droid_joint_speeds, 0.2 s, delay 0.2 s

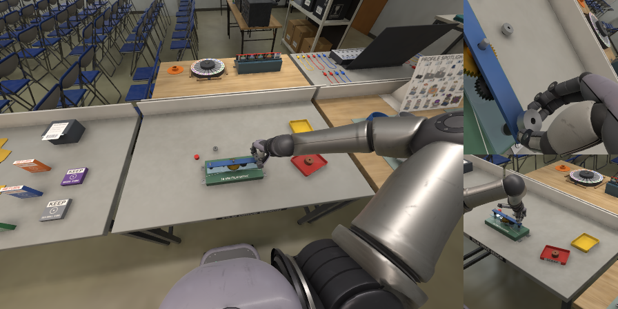R joints 133 50 20 121 50 24 -107, 475 -170 905, 0 0 -100, 94 34 0, 18, tips 13 24 104, 20 56 105, 6 54 105, -8 34 54. Torso joints 789. Base. Head -8 55. Camera 122 -12 1451, 57 -8 -82, -14 -99 0

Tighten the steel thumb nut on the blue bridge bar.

[-0.44, -0.49, 0.58, 0.00, 0.35, 1.57, 1.88, 0.97, 0.002, 0.016, -0.006, -0.001, -0.005, -0.001, 0.003, -0.004, -0.005, 0.000, 0.000, -0.006, 0.000, 0.000, 0.000, 0.00, 0.00, 0.00]
